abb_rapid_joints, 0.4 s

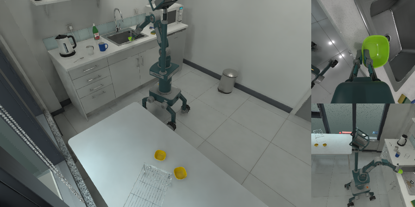R joints 15 22 105 41 25 75, 602 -94 239, 59 14 -80, 70 -58 42, 2. Base. Camera -928 1546 1129, 42 -60 -68, -82 -57 0
MoveAbsJ [14.7,21.6,105.0,41.5,25.4,74.6], vmax, fine, tool0;
g_MoveTo 2.4;
Set_base [0.0,0.0,0.0];

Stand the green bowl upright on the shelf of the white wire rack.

MoveAbsJ [14.7,21.6,105.0,41.6,25.5,74.5], vmax, fine, tool0;
g_MoveTo 0.0;
Set_base [-105.2,46.0,4.7];
